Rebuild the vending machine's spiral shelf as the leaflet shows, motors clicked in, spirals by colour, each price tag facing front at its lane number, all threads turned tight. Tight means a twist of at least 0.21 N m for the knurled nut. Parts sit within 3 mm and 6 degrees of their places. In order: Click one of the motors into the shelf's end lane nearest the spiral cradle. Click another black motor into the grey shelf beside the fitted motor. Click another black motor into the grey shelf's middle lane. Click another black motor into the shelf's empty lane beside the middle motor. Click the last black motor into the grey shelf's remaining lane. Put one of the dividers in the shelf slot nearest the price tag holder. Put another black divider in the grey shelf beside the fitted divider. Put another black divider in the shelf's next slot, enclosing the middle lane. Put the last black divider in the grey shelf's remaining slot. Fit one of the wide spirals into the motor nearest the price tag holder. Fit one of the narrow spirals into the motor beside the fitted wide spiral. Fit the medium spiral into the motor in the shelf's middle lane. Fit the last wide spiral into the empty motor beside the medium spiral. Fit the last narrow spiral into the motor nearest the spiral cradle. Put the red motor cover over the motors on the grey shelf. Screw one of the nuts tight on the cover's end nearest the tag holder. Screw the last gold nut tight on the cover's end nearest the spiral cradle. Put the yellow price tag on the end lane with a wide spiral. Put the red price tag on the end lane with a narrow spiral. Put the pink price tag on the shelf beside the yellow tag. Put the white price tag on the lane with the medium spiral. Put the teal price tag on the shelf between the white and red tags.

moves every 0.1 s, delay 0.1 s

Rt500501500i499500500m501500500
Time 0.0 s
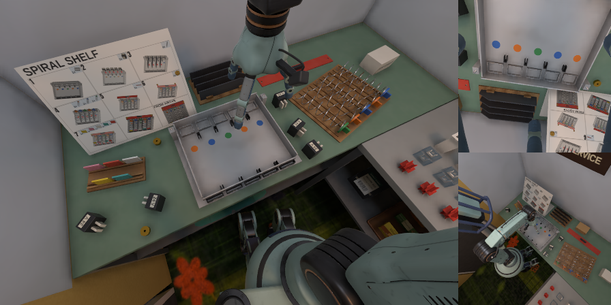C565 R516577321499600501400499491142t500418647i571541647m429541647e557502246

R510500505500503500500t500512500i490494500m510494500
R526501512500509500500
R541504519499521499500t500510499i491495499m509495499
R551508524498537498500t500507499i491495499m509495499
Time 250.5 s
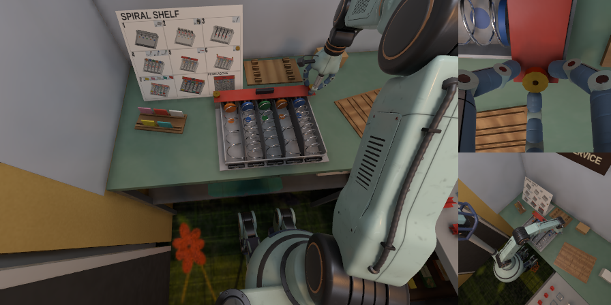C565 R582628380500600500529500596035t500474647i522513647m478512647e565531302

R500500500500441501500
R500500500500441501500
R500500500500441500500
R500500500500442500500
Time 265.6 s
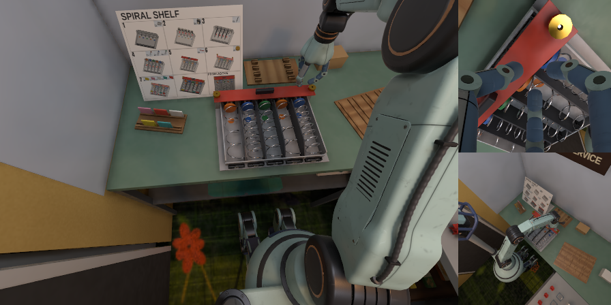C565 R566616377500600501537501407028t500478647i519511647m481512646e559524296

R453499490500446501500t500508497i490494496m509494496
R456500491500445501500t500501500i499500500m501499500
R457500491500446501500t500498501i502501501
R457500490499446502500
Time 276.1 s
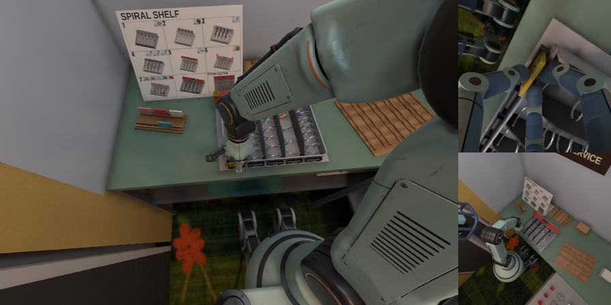C565 R508638307500600491491509599014t500484647i512507646m487508646e542509269

R500491500t500501500i503501501
R499480501
R497468502500499500500i501500501
R492463505500495500500t500495500i503502500m497502500
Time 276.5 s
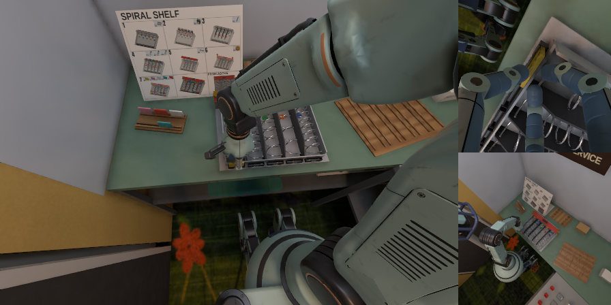C565 R508630307500600491490509599016t500485647i515508647m486508646e546507264

R477470515500482500500t500495500
R462481526500467500500
R455491530500455500500
R455497529500450500500
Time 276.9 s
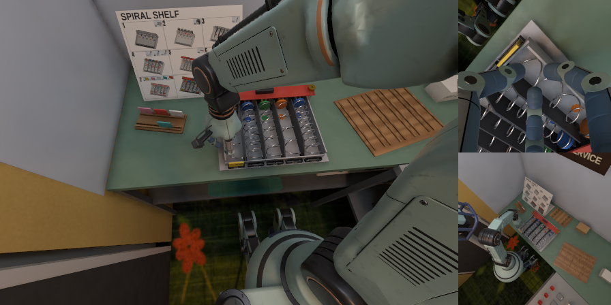C565 R496620315503600492457508590023t500480647i517510647m483510646e543507265

R457500528500449500500
R458500528500449501500
R458501527500448501500
R457501527500448501500
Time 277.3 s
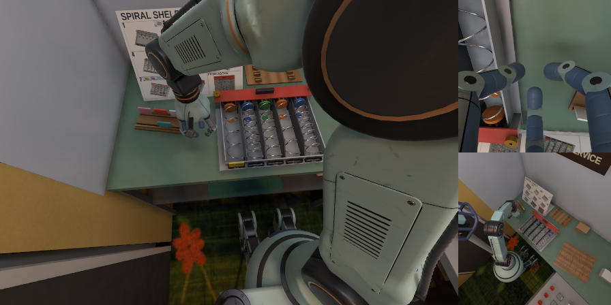C565 R475620328508600497403509525024t500480647i517510647m483510646e527517278

R458501527500449502500
R458501528500448502500
R458500528501448502500
R459500528501449501500
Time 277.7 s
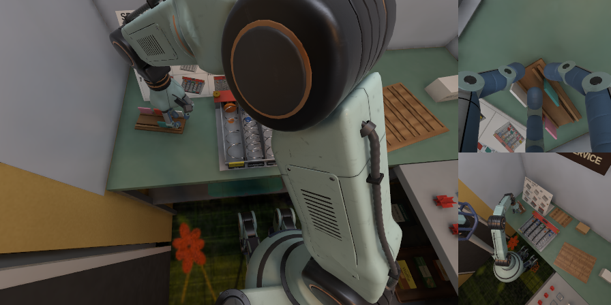C565 R459620339507600502409507459024t500480647i517510647m483510646e517525284

R458501528500448501500
R458504528499450501500
R458509528500456502500
R461514527500464502500
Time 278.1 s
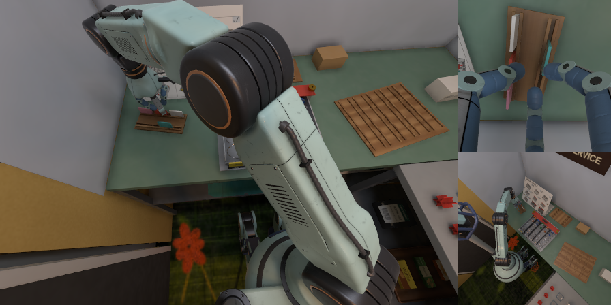C565 R441621351503600505462506408024t500480647i517510647m483510646e505540291

R474520518500478501500
R487522509501491501500
R496513503
hold
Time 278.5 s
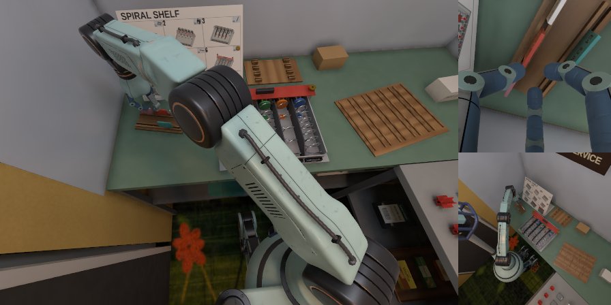C565 R431629357501600506489506401024t500480647i517510647m483510646e495557296

hold
R500500501
R501501501
R506505503
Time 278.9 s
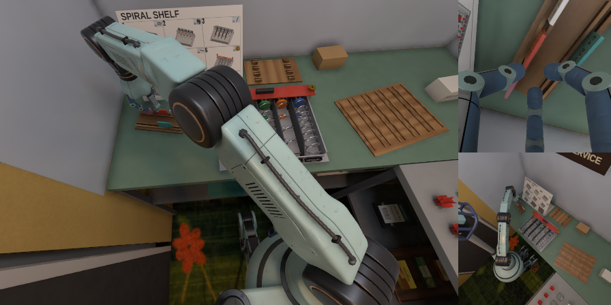C565 R431629357501600506489506401024t500480647i517510647m483510646e495558296

R510510505
R510513505
R506513503
R502513501
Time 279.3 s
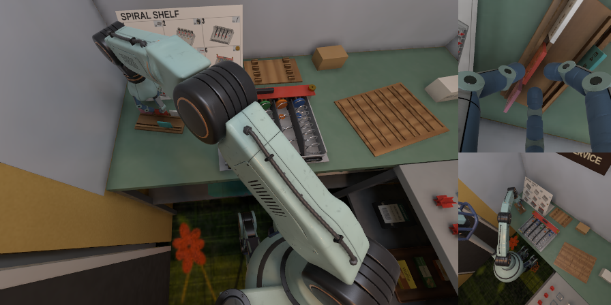C565 R435634359500600506489506401024t500480647i517510647m483510646e497557297

R501513500
R500508500
hold
hold
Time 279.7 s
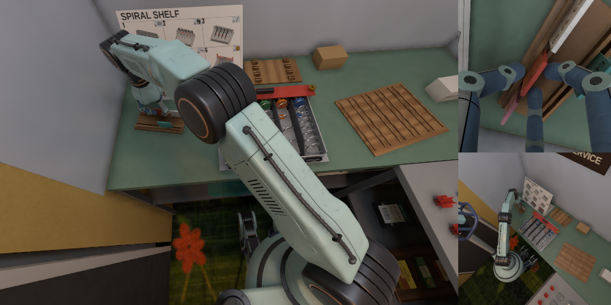C565 R435638359500600506489506401024t500480647i517510647m483510646e497558298

Rt500506500i496497500m504497500
hold
Rt500506500i495497500m504497500
Rt500506500i495497500m504498500
Rt500506500i495497500m504498500
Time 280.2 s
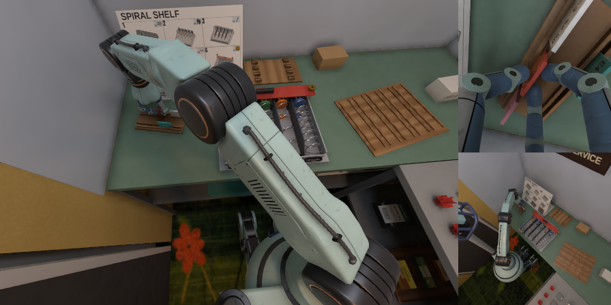C565 R435638359500600506489506401014t500486647i513508647m486508647e497558298

Rt500504500i495497500m505498500
Rt500500499i500500499m505497499
Rm505496499
Rm505496499
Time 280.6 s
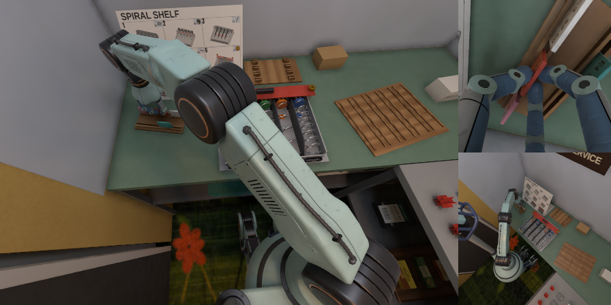C565 R435638359500600506489506401008t500488648i510507647m491506647e497557298

Rt500506498i495496498m503497498
Rt500511495i488493494m508494494
Rt500515493i484490491m513491490
Rt500515492i486490491m514490490
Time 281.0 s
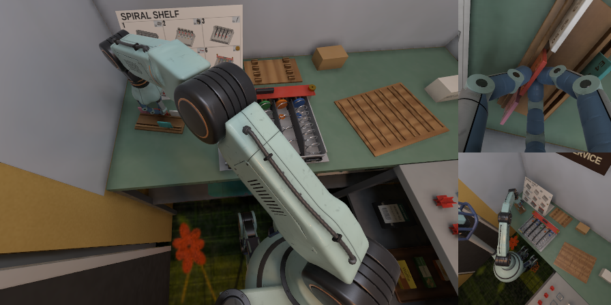C565 R435638359500600506489506401003t500489647i507505645m494505646e497558298

Ri488491492m513490490
Ri489490492
Rt500514493
hold
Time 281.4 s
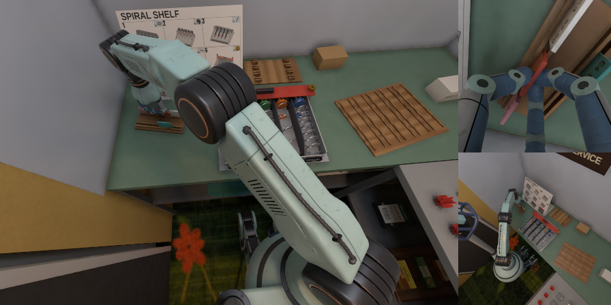C565 R435638359500600506489506401002t500489647i506505645m494505646e497558298

R500498500m512489491
R500490500
R501479500
R504466499500501500500
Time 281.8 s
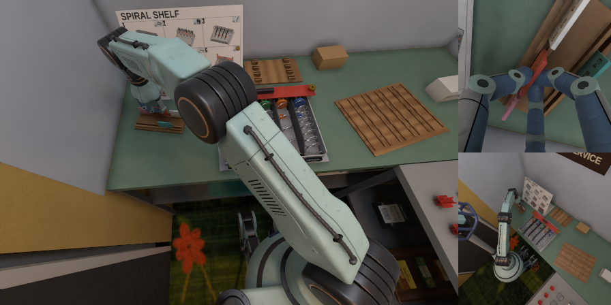C565 R435635359500600506489506401002t500489647i506505645m494505646e497557297

R510458496500503500500
R528462490500511500500i490489492m511488491
R547472484500520499500
R559483480500530499500
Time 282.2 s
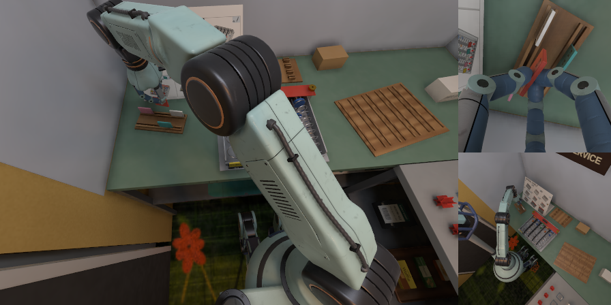C565 R444619356501600507477507403002t500489647i506505645m494505646e503545294

R561492480500537500500
R562497479499541500500
R563500479499542499500
R562500479499542499500
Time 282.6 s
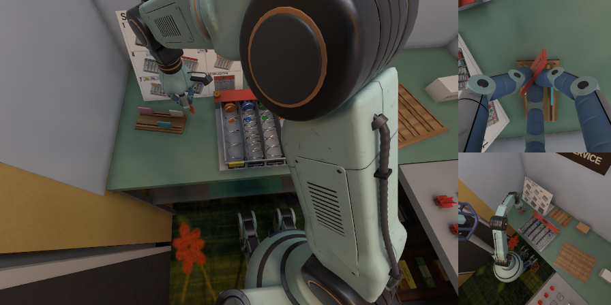C565 R474616346504600505424506435002t500489647i506505645m494505646e525521284

R561500480499542499500
R562500480499542499500
R563500479499542499500t500515492i491488492m510488491
R562500479500542499500
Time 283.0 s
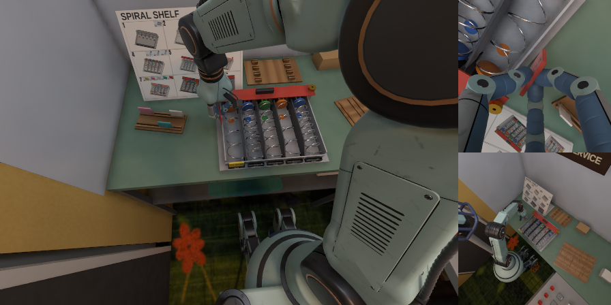C565 R497616339505600501401505484002t500489647i506505645m494505646e536514277

R562500480500542499500
R563500480499542499500t500514492i486491491m514491490
R561500480499541499500
R562500479499542499500
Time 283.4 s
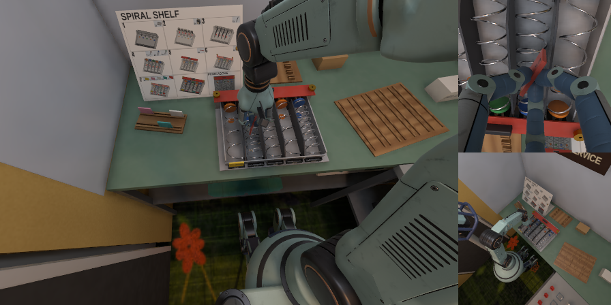C565 R524616330505600498410505544002t500489647i506505645m494505646e548507265

R562500479499542499500
R562500480499542499500
R562501480499542499500
R562503480499537498500
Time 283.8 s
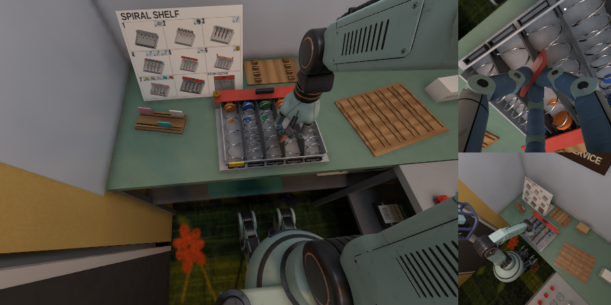C565 R554616320501600495460505592001t500489647i506505645m494505646e554503252

R560508480499530498500
R548520484500519499500
R534531490500510499500
R518532495
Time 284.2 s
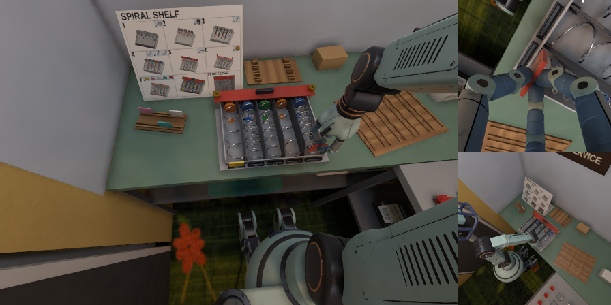C565 R573622313499600494489506599001t500489647i506505645m494505646e554503252

R506526498
R501515500
hold
hold
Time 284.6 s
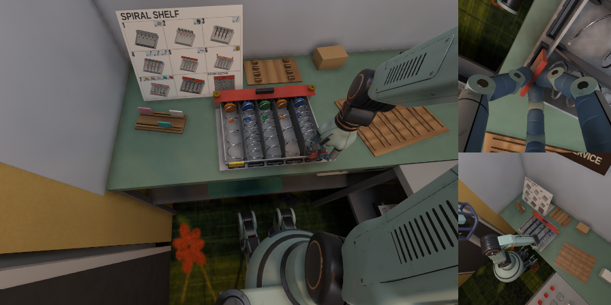C565 R576631312500600494491506599001t500489647i506505645m494505646e556505260

hold
R502505501499500500500
R503510502498500501500
R502512502
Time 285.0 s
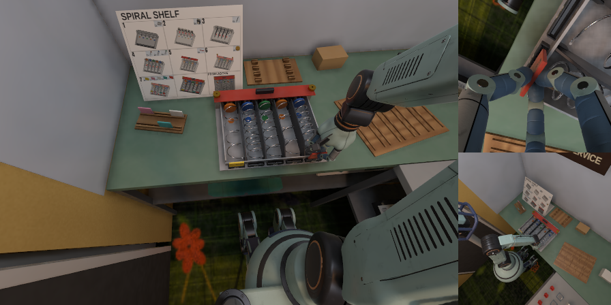C565 R576632313500600493491507599001t500489647i506505645m494505646e557505261

R501511501
R500510499
R500509499
R500505500
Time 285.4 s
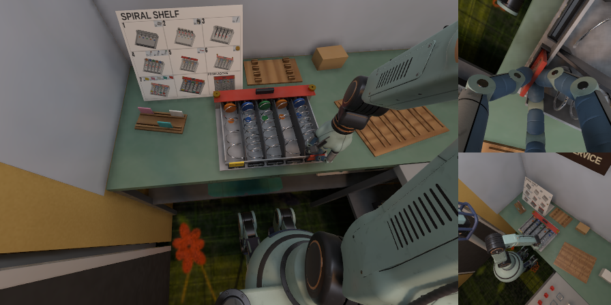C565 R577638313500600492491508599001t500489647i506505645m494505646e558507267

R500502500
hold
hold
Rt500512494i489492492m512491492
Rt500505496i496496496m504496496
